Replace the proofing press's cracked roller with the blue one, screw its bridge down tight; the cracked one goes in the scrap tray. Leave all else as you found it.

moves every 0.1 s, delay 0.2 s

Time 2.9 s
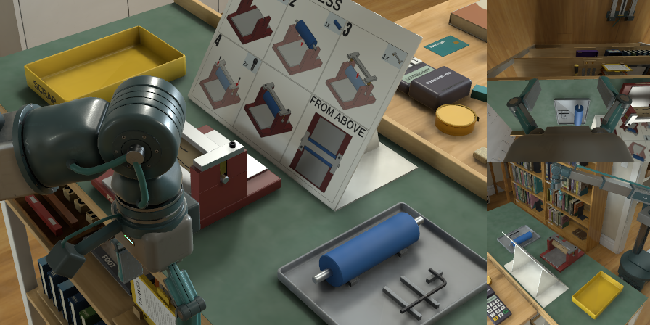C537 R479658394500600500437500578096e455608395

hold
B503500500
B511500500
B523499500
B535499500
B545499500
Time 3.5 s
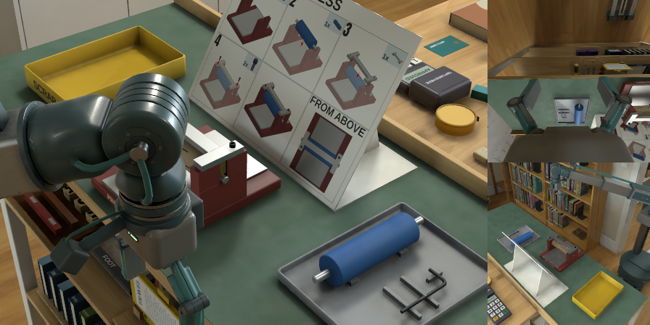C537 R481657395500600500437500578096e456608396

B553499500
B559499500
B564499500
B568498500
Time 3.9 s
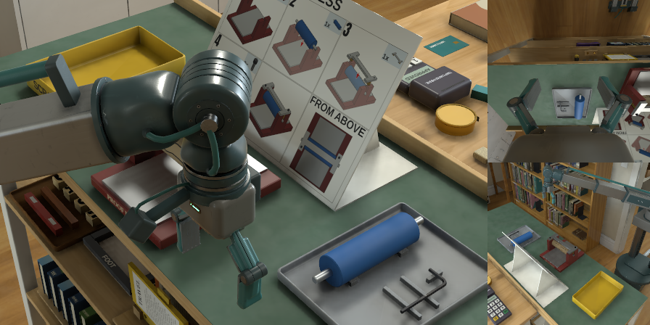C537 R496658407500600500437500578096e470608407

B569498500
B567499500
B564499499
B559499499
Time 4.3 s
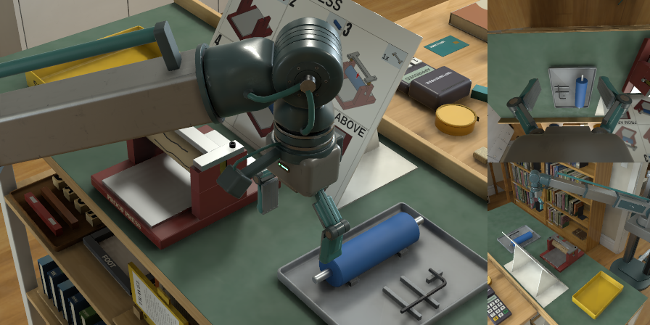C537 R520658425500600500437500578096e493608424

B552499500
B543499500
B533499500
B522499500
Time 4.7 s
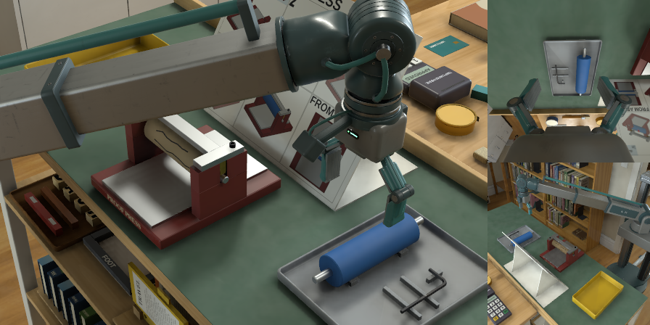C537 R539658440500600500438500578096e513608439

B511500500
hold
hold
hold
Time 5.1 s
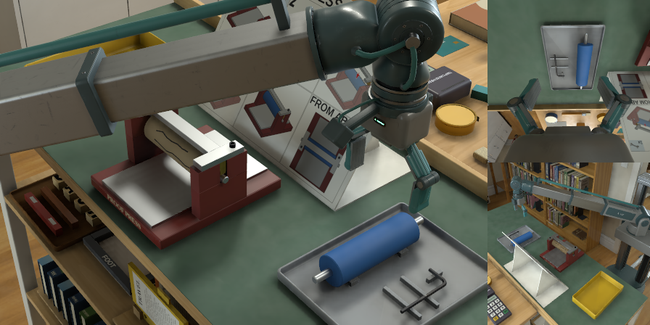C537 R545658444500600500438500578096e521608446

hold
hold
hold
R488500513500510500460
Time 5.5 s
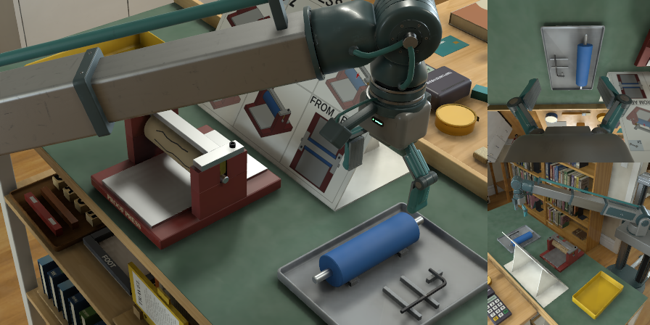C537 R545658444500600500438500578096e521608445

R476500527500520500460
R464499540500529500460
R459499545500533500460
R457499547500535500460
R456500548500536500460
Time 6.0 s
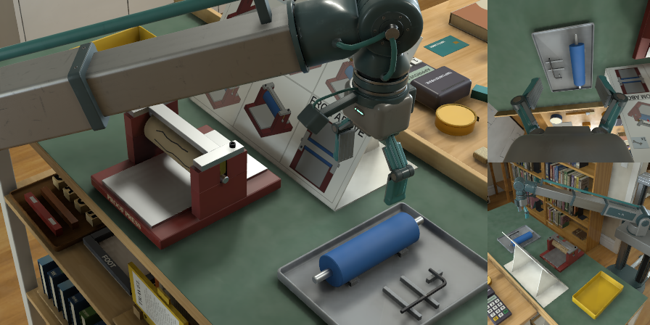C537 R539658451500600500452500588085e515608451

R456500548500536500466
R457500548500536501500
R457500547501536501500
R457499547501536500500
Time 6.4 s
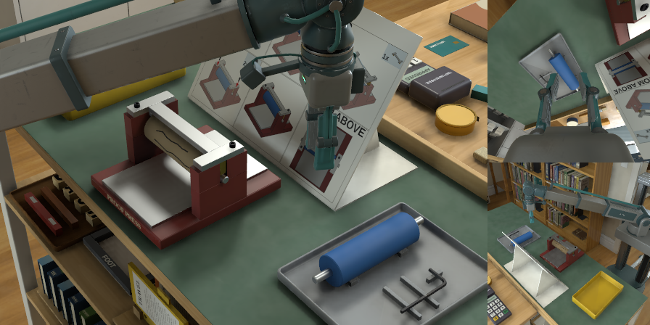C537 R525658466501600500490500599029e501609465

R458499546501535500500
R461499543500532500500
R467500537500528501500
R473500530500523501500
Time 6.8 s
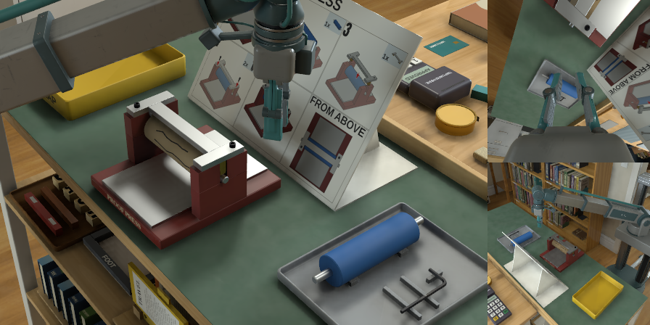C537 R510657481500600500530500596024e487609478

R479500523500516500500
R484500518501510500500
R489500511
hold
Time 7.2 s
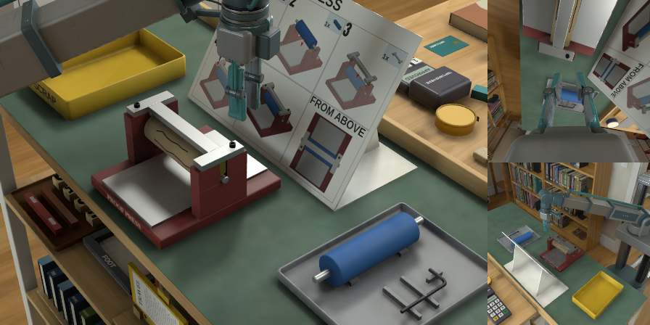C537 R501657492500600500555500584024e478609488

R498500502500501500500
hold
hold
hold
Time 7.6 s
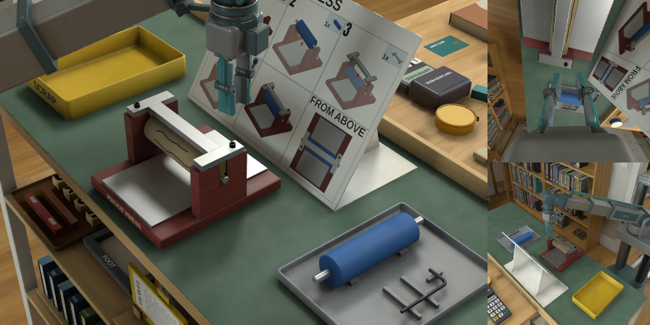C537 R498657495500600500559500581024e475609490

hold
R499514498
R498528496
R498536495
R498535496
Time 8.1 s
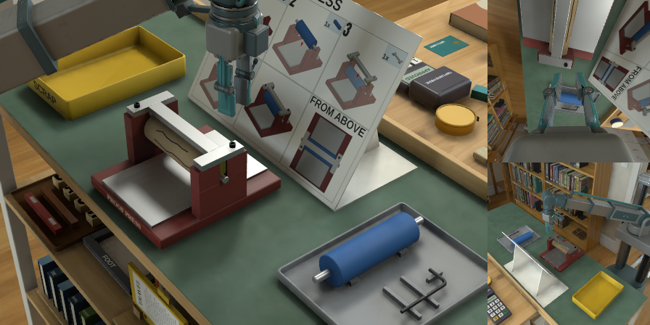C537 R498659494500600500559500581024e475610490

R499528498500501500500
R499522499
R500517499
R500513500
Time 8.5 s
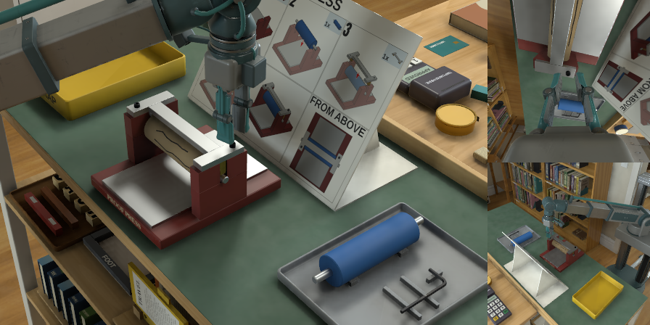C537 R497670493500600500559500581024e474620488

R500509500
hold
hold
R500501500500500500476
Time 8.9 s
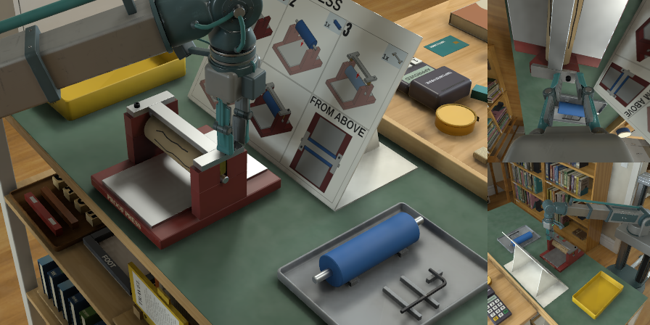C537 R497674493500600500560500580024e474624488

hold
hold
hold
hold
hold
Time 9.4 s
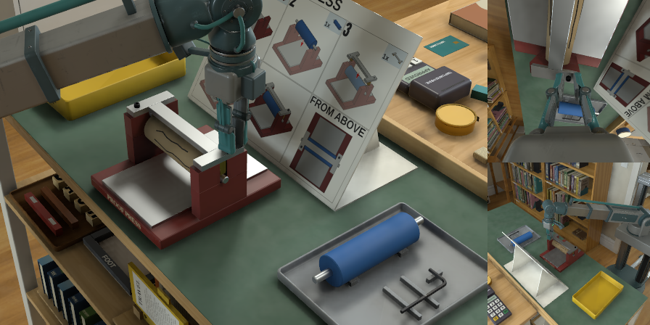C537 R497674493500600500560500580011e474624488

hold
hold
R500500500500476500500
R500499500500453501500
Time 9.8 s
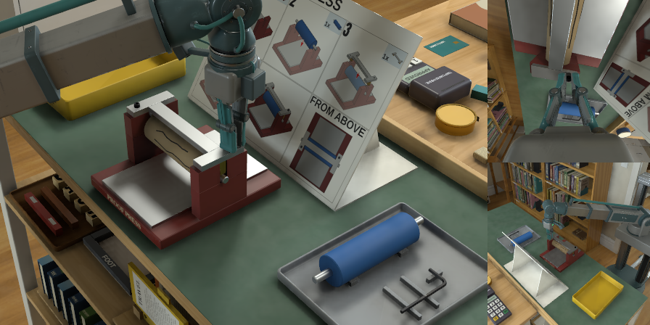C537 R497674493500600500560500580009e474624488

R500499500500435501500
R500499500500429500500
R500499500500426500500
R500499500500425500500
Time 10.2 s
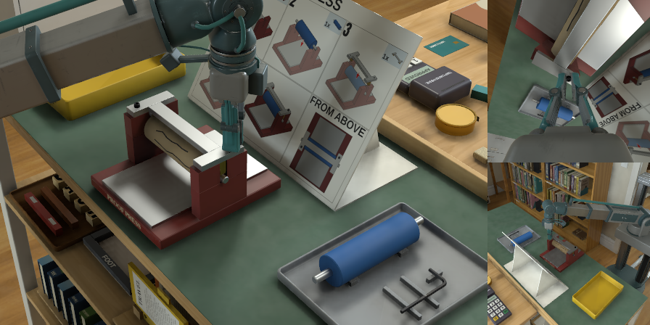C537 R497674493500600500515500599009e474624488

R500499500500425500500
R500499500500426500500
R500499499500426500500
R500499499500426500500
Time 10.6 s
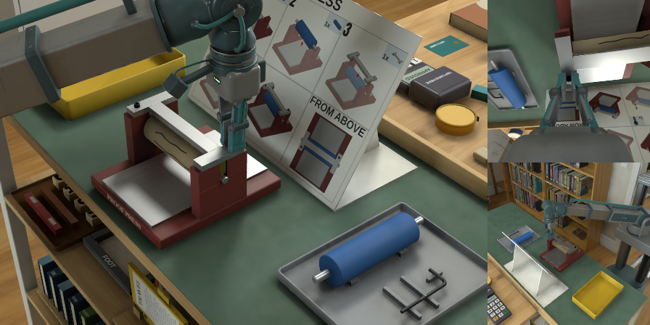C537 R497674493500600500436500577009e474624488

R500499499500425500500
R500499499500425500500
R500499499500425500500
R501499499500426500500
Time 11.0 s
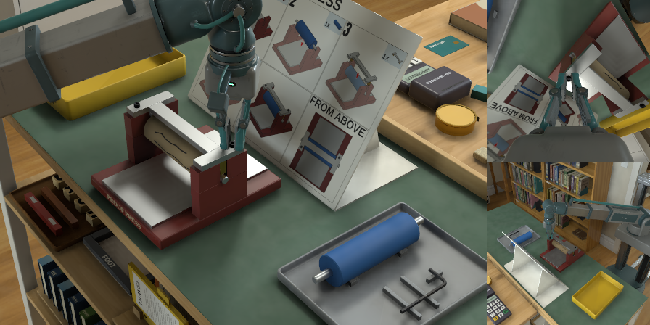C537 R497674493500600500400500505008e474624488

R501499499500426500500
R501499499500426500500
R501499499500425500500
R501499499500429499500
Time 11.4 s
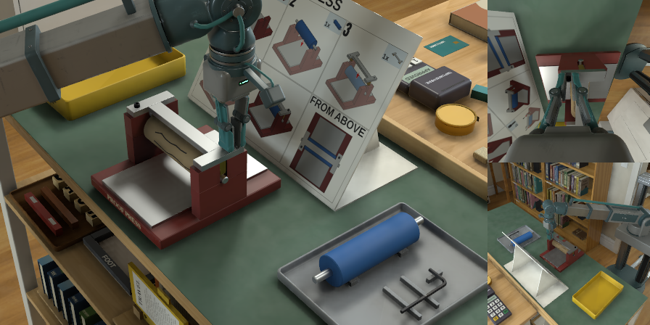C537 R497674493500600500429500429009e473624488

R501499499500448499500
R501499500500471499510
R501499500500489500507
hold
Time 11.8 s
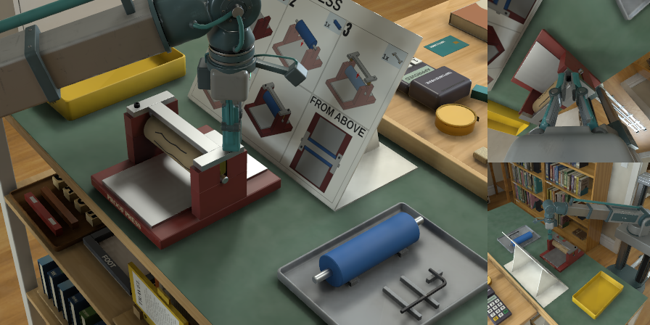C537 R497674493500600500493500400009e473624488

hold
hold
hold
R500500500500523500500
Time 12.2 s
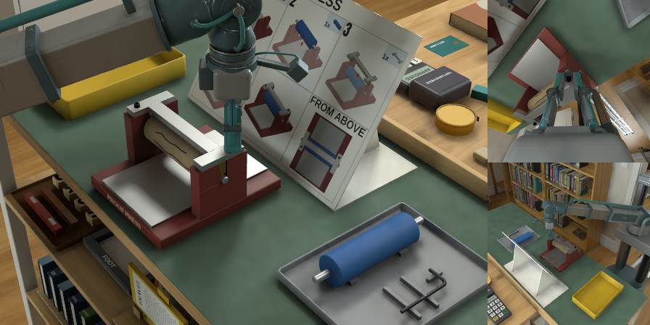C537 R497674493500600500499500400016e473624488

R500500500500546500500
R500500500500565500500
R500500500500572500500
R500500500500574500500
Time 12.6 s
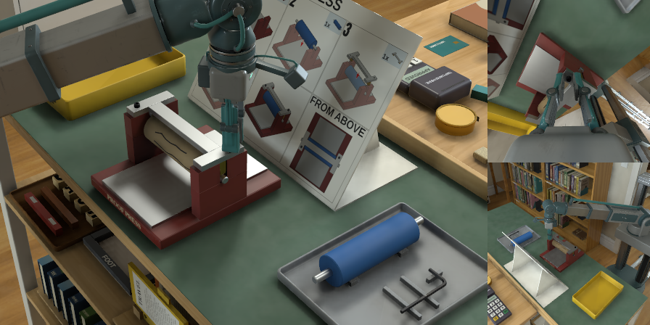C537 R497674493500600500470500404016e473624488

R500500500500575500500
R500500500500575500500
R500500500500575500500
R500500500500574500500
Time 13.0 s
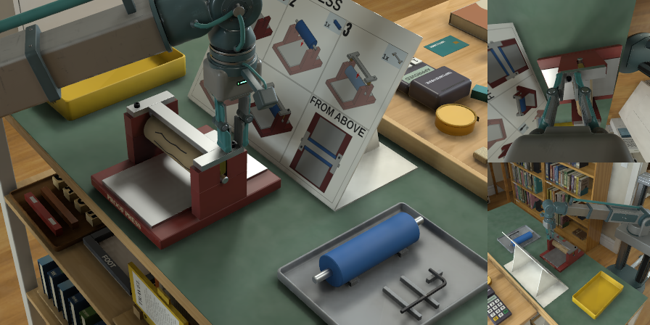C537 R497674493500600500410500457016e474624488

R500500500500574500500
R500500500500574500500
R500500500500575500500
R500500500500575500500
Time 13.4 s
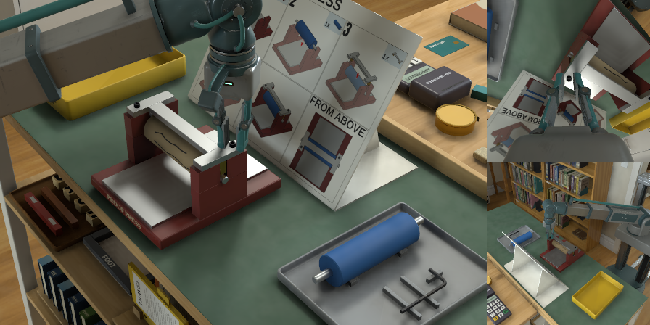C537 R497674493500600500407500538016e474624488

R500500500500575500500
R500500500500575500500
R500500500500575500500
R500500500500575500500
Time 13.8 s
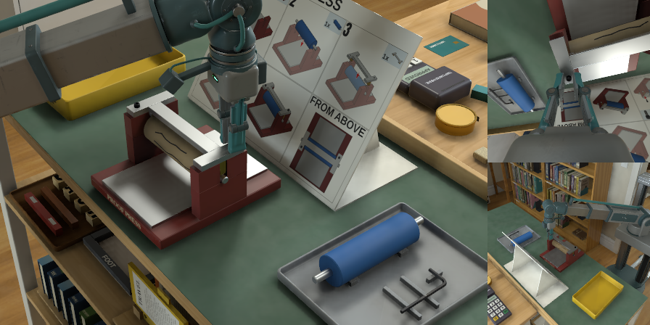C537 R497674493500600500467500594016e473624488

R500500500500574500500
R500500500500574500500
R500500500500574500500
R500500500500575500500
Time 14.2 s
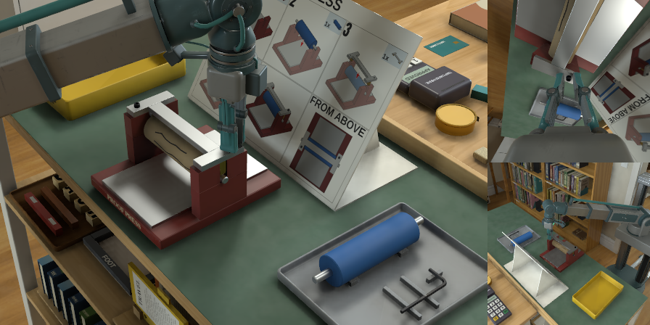C537 R497674493500600500548500588016e474624488

R500500500501575500500
R500500500501575500500
R500500500500575500500
R500500500500575500500
